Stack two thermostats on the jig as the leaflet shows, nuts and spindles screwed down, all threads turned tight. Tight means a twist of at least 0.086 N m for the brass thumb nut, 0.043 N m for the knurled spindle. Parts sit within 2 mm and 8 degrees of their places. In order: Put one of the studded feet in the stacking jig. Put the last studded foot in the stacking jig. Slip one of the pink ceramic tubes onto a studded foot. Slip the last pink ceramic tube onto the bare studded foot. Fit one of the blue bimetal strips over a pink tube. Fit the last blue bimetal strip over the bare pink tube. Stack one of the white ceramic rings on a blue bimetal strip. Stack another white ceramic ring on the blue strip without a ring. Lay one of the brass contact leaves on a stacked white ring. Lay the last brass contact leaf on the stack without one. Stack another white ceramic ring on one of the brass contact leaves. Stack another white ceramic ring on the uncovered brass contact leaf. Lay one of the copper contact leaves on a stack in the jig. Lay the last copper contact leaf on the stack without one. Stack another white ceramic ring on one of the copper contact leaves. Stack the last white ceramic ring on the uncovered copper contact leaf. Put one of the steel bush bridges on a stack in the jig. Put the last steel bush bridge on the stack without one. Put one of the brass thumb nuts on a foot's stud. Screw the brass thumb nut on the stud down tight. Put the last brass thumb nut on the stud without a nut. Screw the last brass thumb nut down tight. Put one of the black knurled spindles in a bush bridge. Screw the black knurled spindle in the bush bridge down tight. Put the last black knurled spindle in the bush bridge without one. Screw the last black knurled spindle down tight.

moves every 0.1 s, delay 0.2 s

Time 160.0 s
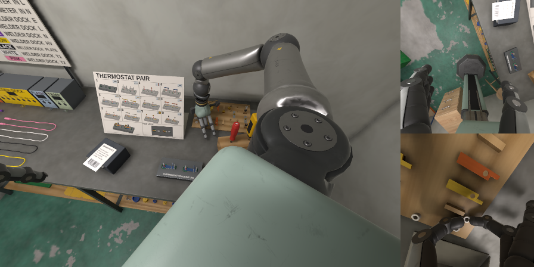C552 R502666395501600497542497410007t500486629i523603629m500511631r477599632e555555364 L415568264501600499561500579126t500576645i523426647m500426647r477426647e402485189 E448552

Rt500503498i500494505m500495497r500498502
Ri500495504m500496498r500498502
Ri500494505r500499501
Ri500493505r500499501
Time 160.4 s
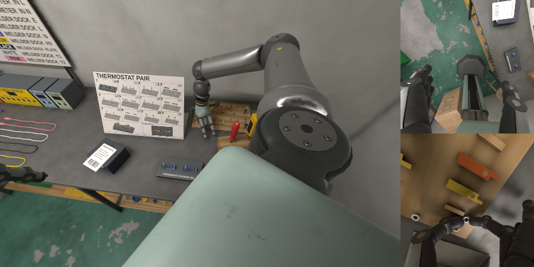C552 R502666395501600497542497410007t500486629i523598633m500510630r477596635e555555364 L415568264501600499561500579126t500576645i523426647m500426647r477426647e402485189 E448552

Ri500493504
hold
R500497498i500497502r500499501
R500494498
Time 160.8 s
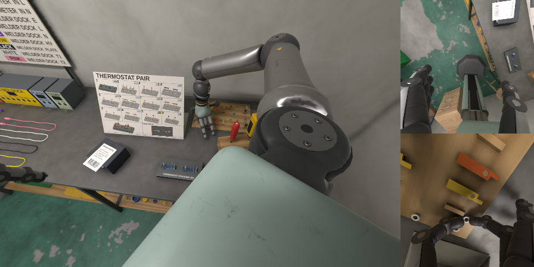C552 R502666395501600497542497410007t500486629i523590638m500510630r477595636e555555364 L415568264501600499561500579126t500576645i523426647m500426647r477426647e402485189 E448552

R500487499
R500477498
R499469490
R497464477
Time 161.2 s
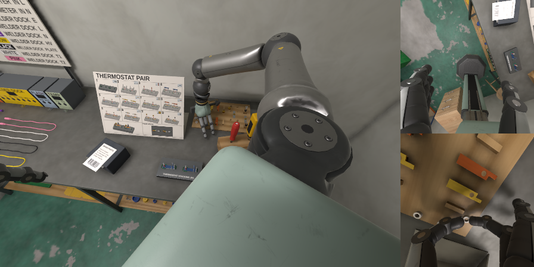C552 R502663394501600497542497410007t500486629i523588640m500510630r477594636e556555364 L415568264501600499561500579126t500576645i523426647m500426647r477426647e402485189 E448552

R492469462
R486482448
R482494445500494499500
R481499451499484499500
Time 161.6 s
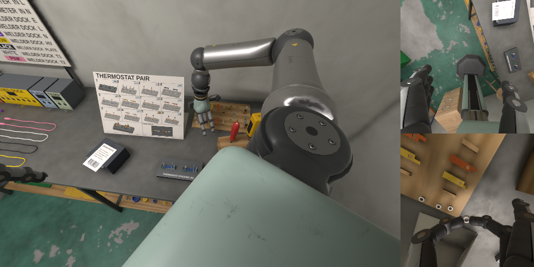C552 R500650385501600498542497409007t500486629i523587640m500510630r477594637e562552362 L415568264501600499561500579126t500576645i523426647m500426647r477426647e402485189 E448552

R482499459499472500500e482496506 Le500500501
R483499465499461500500
R483499470500455500500
R483500471500454500500
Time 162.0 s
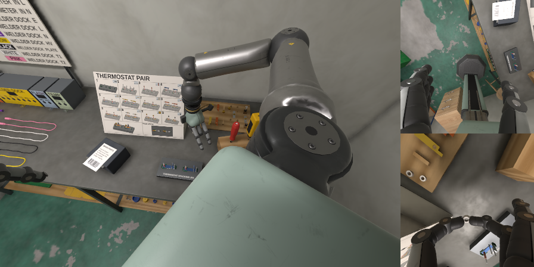C552 R492648364502600498562497422007t500486629i523587640m500510630r477594637e558551364 L415568264501600499561500579126t500576645i523426647m500426647r477426647e402485189 E448552

R482499472500454500500
R480499473500454500500e470497505
R479499475500455500500e470496505
R478499475500454500500e468495504
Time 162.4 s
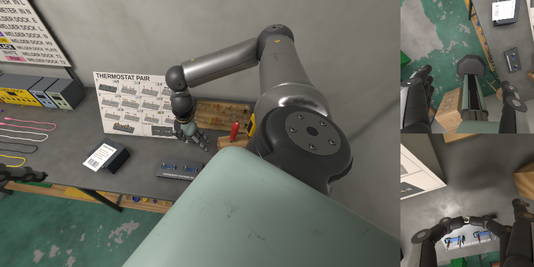C552 R484648352503600500598497479007t500486629i523587640m500510630r477594637e548551366 L415568264501600499561500579126t500576645i523426647m500426647r477426647e402485189 E448552

R478499475499453500500e467497502
R477499477500455500500e466496501
R477499478500455501500
R477499479500456501500
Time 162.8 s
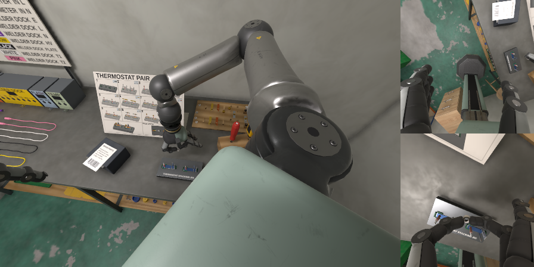C552 R475648342503600501588497547007t500486629i523587640m500510630r477594637e535548368 L415568264501600499561500579126t500576645i523426647m500426647r477426647e402485189 E448552

R479500482500460500500
R481500485500466500500
R486503489500475500500
R491509492500482500500
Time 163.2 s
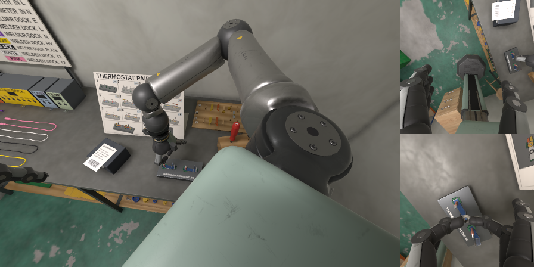C552 R465649334501600502541498591007t500486629i523587640m500510630r477594637e521548367 L415569264501600499561500579126t500576645i523426647m500426647r477426647e402485190 E448552

R496510496500490500500
R498506498
R500502499
hold
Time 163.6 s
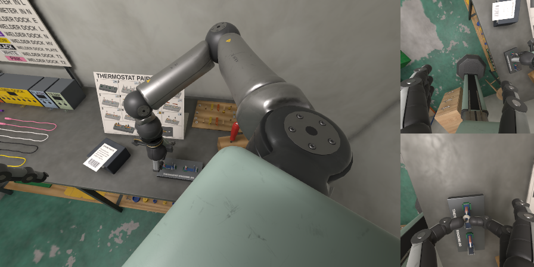C552 R461652331501600502514498599007t500486629i523587640m500510630r477594637e515550366 L415569264501600499561500579126t500576645i523426647m500426647r477426647e402485190 E448552

hold
hold
hold
hold
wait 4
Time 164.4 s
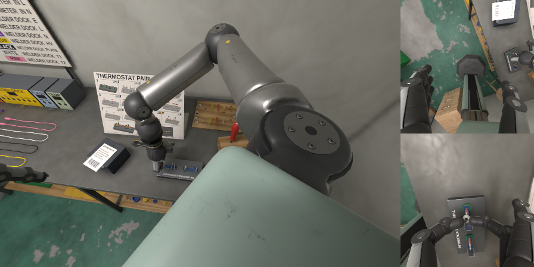C552 R461653331501600502514498599007t500486629i523587640m500510630r477594637e515550366 L415568264501600499561500579126t500576645i523426647m500426647r477426647e402485190 E448552

hold
R501500499501500500500
hold
R501501499501499500500
R501503500
R501505499
R501505499
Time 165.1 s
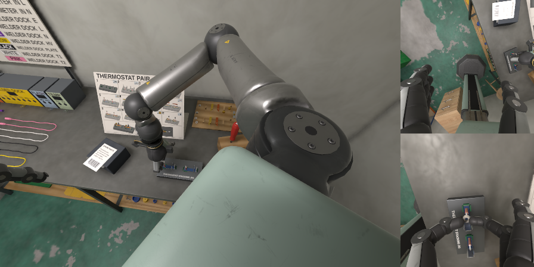C552 R461653331501600503513497599007t500486629i523587640m500510630r477594637e514550366 L415569264501600499561500579126t500576645i523426647m500426647r477426647e402485190 E448552

R501505499
R500504499
R500503499
R500502499
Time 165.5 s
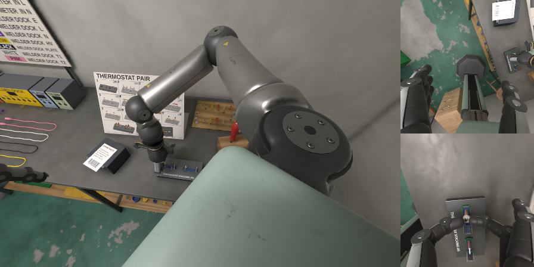C552 R461656331501600503513497599007t500486629i523587640m500510630r477594637e514552366 L415569264501600499561500579126t500576645i523426647m500426647r477426647e402485190 E448552

R500502499
hold
R501501499e498498500
R501503499
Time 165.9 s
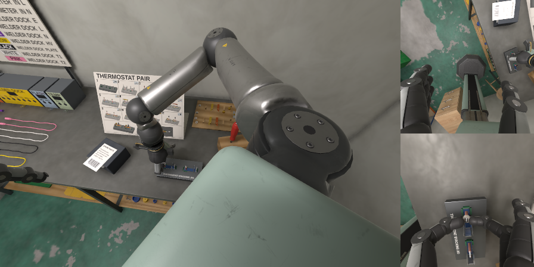C552 R461657331501600503513497599007t500486629i523587640m500510630r477594637e513553366 L415568264501600499561500579126t500576645i523426647m500426647r477426647e402485190 E448552

R501504499
R500505500
R500505499
R501505499
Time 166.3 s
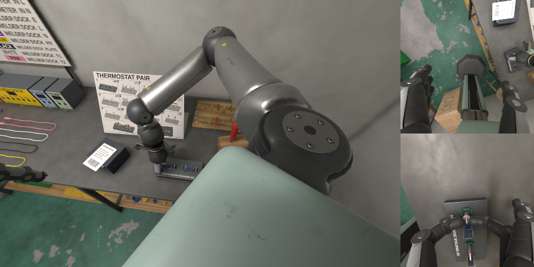C552 R461658331501600503513497599007t500486629i523587640m500510630r477594637e513552366 L415568264501600499561500579126t500576645i523426647m500426647r477426647e403485189 E448552

R501505499
R500505499
R500504499
hold
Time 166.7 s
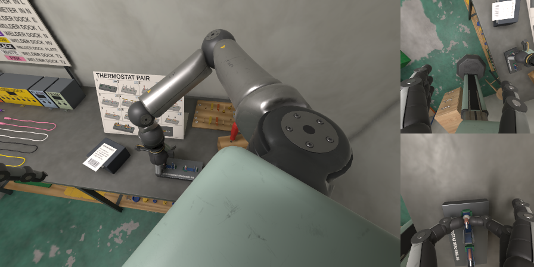C552 R461661331501600503513497599007t500486629i523587640m500510630r477594637e513554366 L415568264501600499561500579126t500576645i523426647m500426647r477426647e403485189 E448552

R501499499
hold
hold
hold
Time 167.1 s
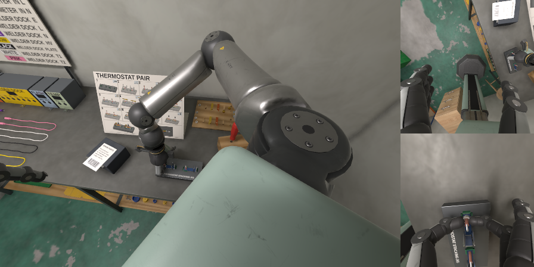C552 R461662331501600503513497599007t500486629i523587640m500511630r477594637e512554366 L415568264501600499561500579126t500576645i523426647m500426647r477426647e403485190 E448552

hold
hold
hold
Rt500502499i500499500m500496499
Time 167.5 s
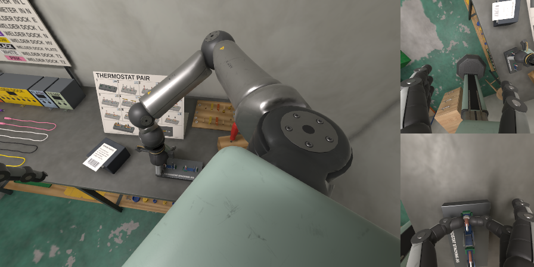C552 R461662331501600503513497599007t500486629i523587640m500511630r477594637e512554366 L415568264501600499561500579126t500576645i523426647m500426647r477426647e403485189 E448552

Rt500501500i500499500m500499500
Rt500499500i500501500m500501500
Ri500501500
Rt500498500m500502500
Rt500496500i500506496m500505500r500504497
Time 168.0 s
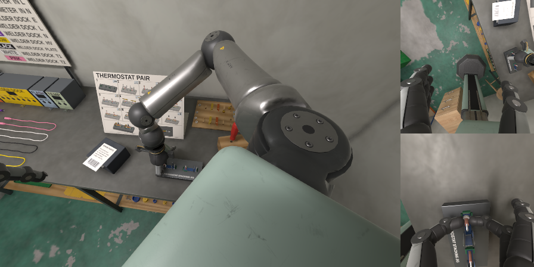C552 R461662331501600503513497599007t500486629i523587640m500511631r477594637e512554366 L415568264501600499561500579126t500576645i523426647m500426647r477426647e403485189 E448552

Rt500497500i500511492r500506495
Ri500511492
Ri500509493r500504496
Rr500504496
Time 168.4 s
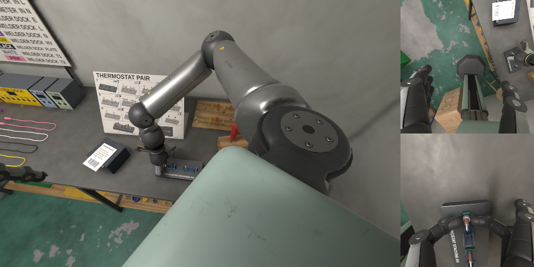C552 R461662331501600503513497599014t500483629i523593637m500515631r477597634e512554366 L415568264501600499561500579126t500576645i523426647m500426647r477426647e403485189 E448552

Ri500503497
Rr500505495
hold
R500496499i500501499
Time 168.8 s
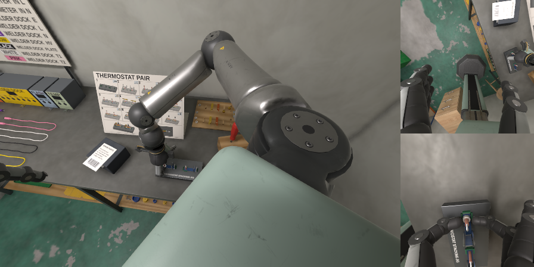C552 R461662331501600503513497599016t500482629i523601630m500516631r477597634e512554366 L415568264501600499561500579126t500576645i523426647m500426647r477426647e403485189 E448552

R500492499
R501483499
R503475500
R514473504
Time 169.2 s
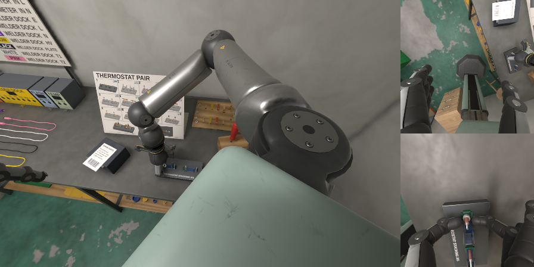C552 R461660331501600503513497599016t500482629i523602629m500516631r477598634e513553366 L415568264501600499561500579126t500576645i523426647m500426647r477426647e403485189 E448552

R529478510
R545487518
R555495525
R556499531
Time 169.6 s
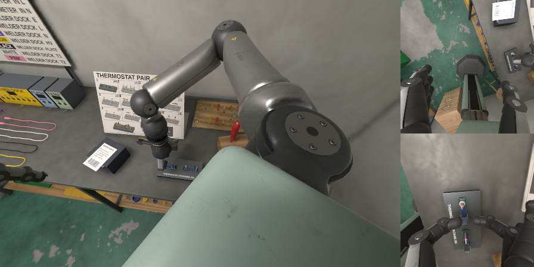C552 R467650333500600503513497599016t500482629i523602629m500516631r477598634e522548367 L415568264501600499561500579126t500576645i523426647m500426647r477426647e403485190 E448552

R554500535500502500500
R543500534500515500500
R535499534500531499500
R525499533501540499500
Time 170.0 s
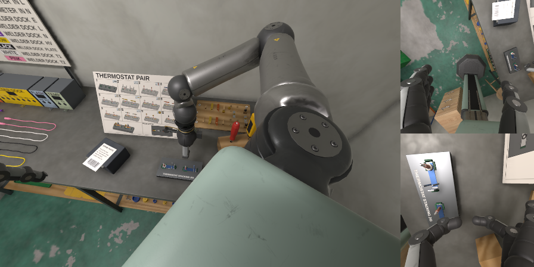C552 R490649346500600503514497599016t500482629i523602629m500516631r477598634e553550365 L415568264501600499561500579126t500576645i523426647m500426647r477426647e402485189 E448552

R520499533501544500500
R517499534500547500500
R514499535500546500500
R509499537500545500500e499497501
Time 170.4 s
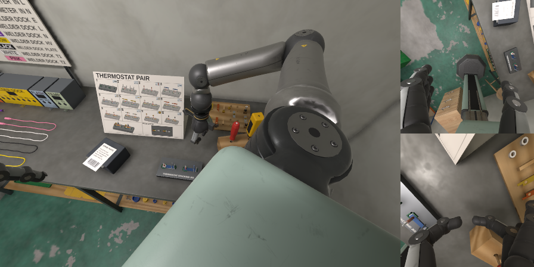C552 R502649361502600502564497577016t500482629i523602629m500516631r477598634e569552360 L415568264501600499561500579126t500576645i523426647m500426647r477426647e402485189 E448552

R505498538500545500500e494496504
R500498538501546500500e488497506
R497499537501545500500e484498507
R494498538500546500500e478496509
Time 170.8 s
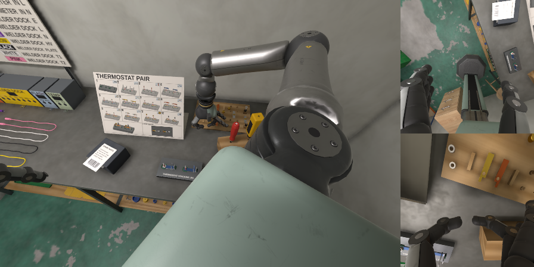C552 R506650378503600500598497517016t500482629i523602629m500516631r477598634e569552359 L415568264501600499561500579126t500576645i523426647m500426647r477426647e402486189 E448552

R493498537500546500500e476496510
R490498536501545500500
R489499535501545500500
R487502534500544501500
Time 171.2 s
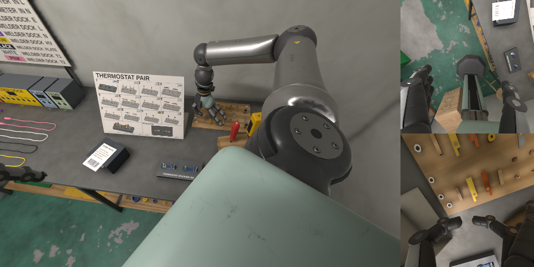C552 R504649395503600498587497451016t500482629i523602629m500516631r477598634e561550363 L415568264501600499561500579126t500576645i523426647m500426647r477426647e402485189 E448552

R486506532500543501500
R487513526501536500500
R490519520501528500500
R494521512500518500500
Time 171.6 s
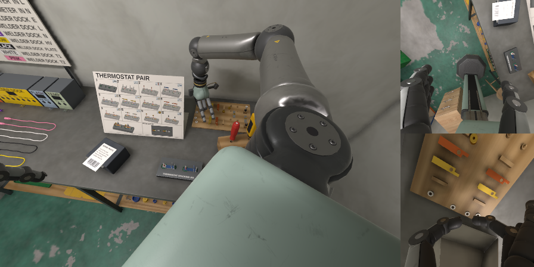C552 R499651410501600496537496407016t500482629i523602629m500516631r477598634e548551366 L415568264501600499561500579126t500576645i523426647m500426647r477426647e402485189 E448552

R498519504500508500500
R499512500
R500504499
hold
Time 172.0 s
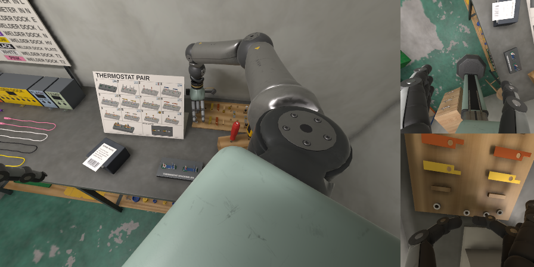C552 R496660416500600496508496400016t500482629i523602629m500516631r477598634e539556367 L415568264501600499561500579126t500576645i523426647m500426647r477426647e403485189 E448552

hold
hold
hold
hold
hold
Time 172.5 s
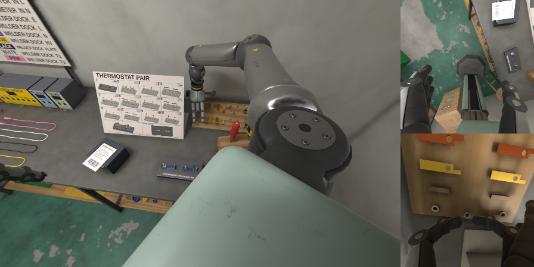C552 R495661417500600496508496400016t500482629i523602629m500516631r477598634e538557367 L415568264501600499561500579126t500576645i523426647m500426647r477426647e402485189 E448552

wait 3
R499501498
R498502497
R498502497
R499501498501500500500
R500502498
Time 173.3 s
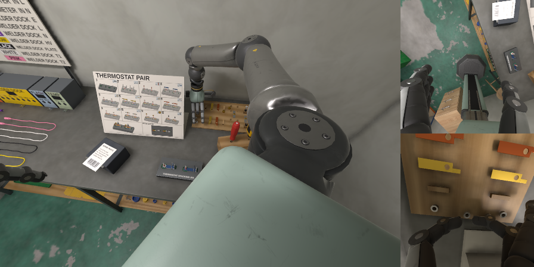C552 R495662416500600496509496400016t500482629i523602629m500516631r477598634e538557367 L415568264501600499561500579126t500576645i523426647m500426647r477426647e402485189 E448552

R501504498
R500506499
R500506499
R500504499
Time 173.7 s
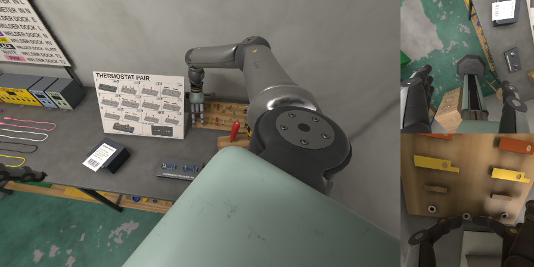C552 R495664416500600497509497400016t500482629i523602629m500516631r477598634e538558367 L415568264501600499561500579126t500576645i523426647m500426647r477426647e402485189 E448552

R500501498
hold
hold
R500499499
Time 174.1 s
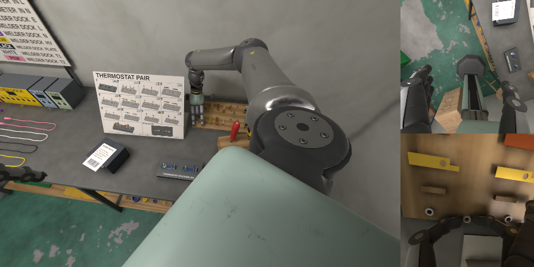C552 R495666416500600497509497400016t500482629i523602629m500516631r477598634e537559367 L415568264501600499561500579126t500576645i523426647m500426647r477426647e402485189 E448552

hold
hold
Rt500502500m500498500
Rt500505500m500495500
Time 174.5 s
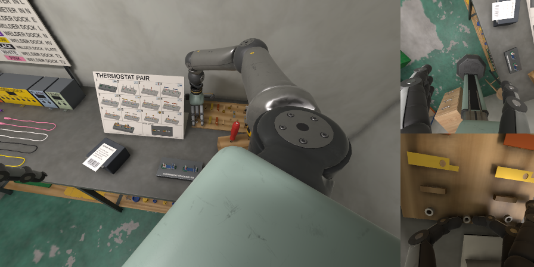C552 R495666416500600497509497400016t500482629i523602629m500516631r477598634e536560367 L415568264501600499561500579126t500576645i523426647m500426647r477426647e402485189 E448552

Rm500495500
Rt500504500m500495500
Rt500499499m500499499
Rt500501498i500497502m500496497r500503497
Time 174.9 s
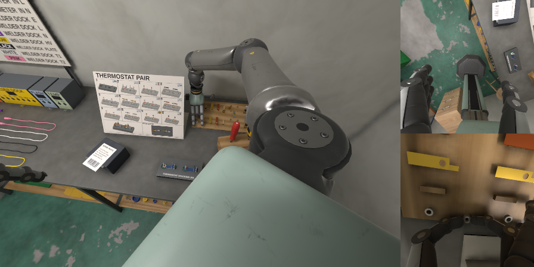C552 R495666416500600497509497400009t500485629i523602629m500512631r477598634e536560367 L415568264501600499561500579126t500576645i523426647m500426647r477426647e402485189 E448552

Ri500495504r500501500
Rt500502499i500495504r500499501
Ri500496504r500498501
Ri500495504m500497500r500497502
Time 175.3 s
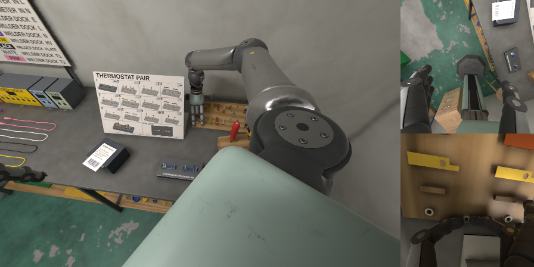C552 R495666416500600497509497400008t500485628i523599632m500511629r477597634e537560367 L415568264501600499561500579126t500576645i523426647m500426647r477426647e402485189 E448552

Ri500493505r500497502
Rm500497499r500494504
R501496499t500503499i500493504r500494504
R501491499
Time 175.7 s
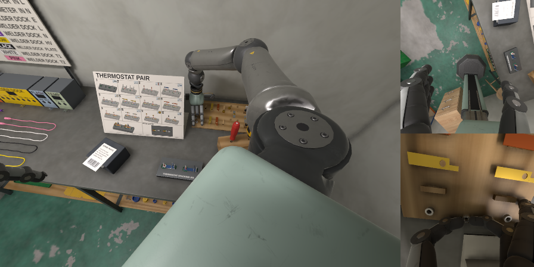C552 R495666416500600497509497400007t500485628i523594636m500510630r477595635e536559367 L415568264501600499561500579126t500576645i523426647m500426647r477426647e402485189 E448552

R500482499i500495503r500495503
R501472497500498500500
R506465489500487499500e514479499
R510464481500474499500
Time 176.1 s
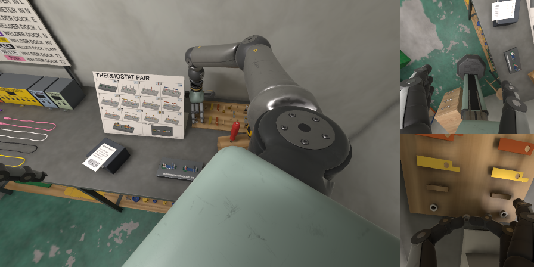C552 R495661416500600497509497400007t500486628i523588640m500511630r477589639e538558367 L415568264501600499561500579126t500576645i523426647m500426647r477426647e402485189 E448552

R513474474500463500500
R516487469500456500500
R515496467500454499500
R513499466500453499500
